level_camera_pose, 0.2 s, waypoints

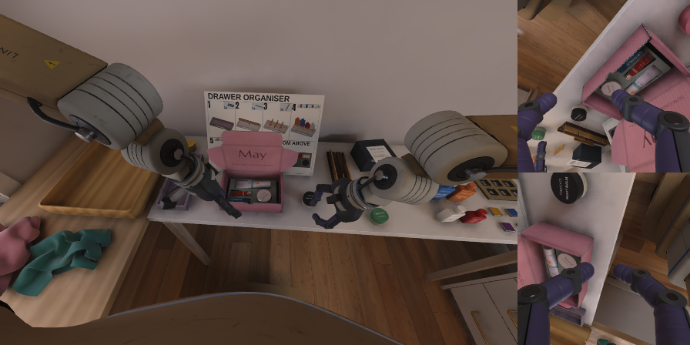R 150 456 230, -30 92 26, 7 29 -95, 18, tips 0 -18 146, 0 17 147. L -86 416 245, 27 94 21, -61 0 79, 54, tips 0 16 147, 0 -55 147. Base. Head 6 52. Camera 613, 0 79 61, 100 0 0
R537614308470592526507529405018t500500500i500500500 L479604311527594521439500579054t500500500i500500500 B500500500 E500500

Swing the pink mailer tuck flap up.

R532617315470592526508529405017 L475596320527594521438500578044t500494499i500505500 E499500
